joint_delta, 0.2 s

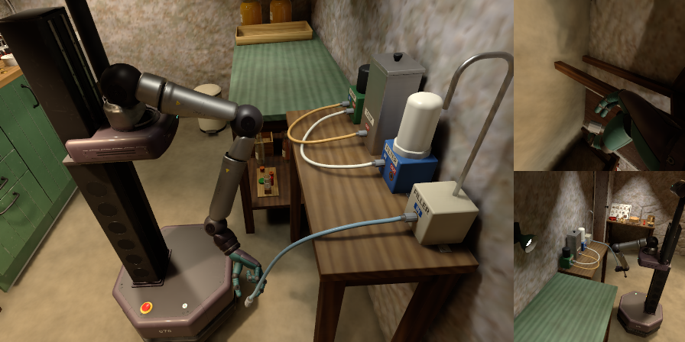R joints 0 113 -22 90 29 -57 -48, 351 -285 506, -4 -86 -52, 93 15 -32, 41, tips 15 19 124, 24 75 125, 6 74 125, -10 40 66, -21 39 59. Torso joints 680. Base. Camera 434 -797 1402, -3 78 -62, 100 -2 -7

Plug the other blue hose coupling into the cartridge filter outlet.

R546518446505331432563501t500500500i500501500m500500500r500500500l500500500
